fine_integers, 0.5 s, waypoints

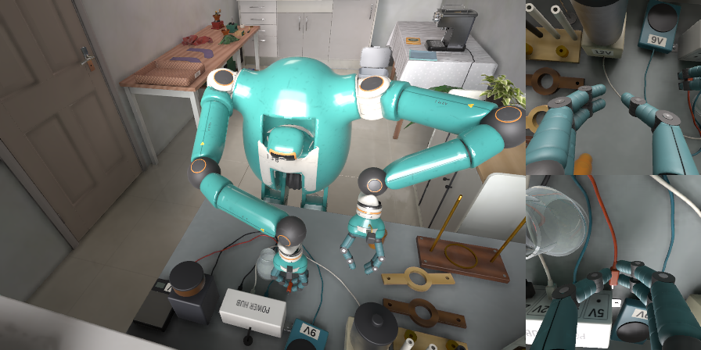R 452 71 46, 2 0 -100, -14 99 0, 5, tips 0 -10 143, 12 12 144, -12 12 146. L 401 253 128, 43 2 -90, 2 -100 -1, 21, tips 0 20 146, 12 -18 147, -12 -18 147. Base. Camera 881 147 828, -73 -23 -65, -26 96 -5
45208,7110,4555,-2145,31183,-54,487,0,-1020,14300,1152,1184,14450,-1151,1171,14608,40142,25300,12764,-30460,-250,-6950,2092,0,1962,14551,1151,-1838,14669,-1151,-1842,14655,0,0,0

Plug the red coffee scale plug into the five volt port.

47344,5204,4067,-2128,31148,-63,0,0,1350,12879,1151,-564,13651,-1152,-978,13515,40081,25276,12761,-30462,-251,-6949,2075,0,1943,14544,1152,-1951,14701,-1152,-1806,14644,-43,14,2
